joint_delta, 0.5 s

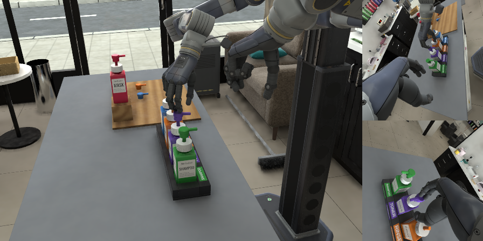R joints -4 70 -75 85 42 -74 45, 455 172 205, 2 1 -100, 77 64 2, 37, tips 15 20 124, 23 72 125, 6 72 124, -10 41 65, -22 40 58. L joints 92 97 -75 78 129 -93 -67, 381 446 353, 0 0 -100, -49 87 0, 54, tips 16 -12 125, 24 -82 126, 6 -81 125, -10 -40 66, -22 -39 60. Torso joints 649. Base. Camera 683 1043 627, -22 -86 -46, -96 26 -3

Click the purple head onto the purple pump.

R508475470486486531502503t500500500i501503501m500503502r500499501l501499502 L492500498489499498498499t500501500i500500500m499500500l500500500 T498 B500500500
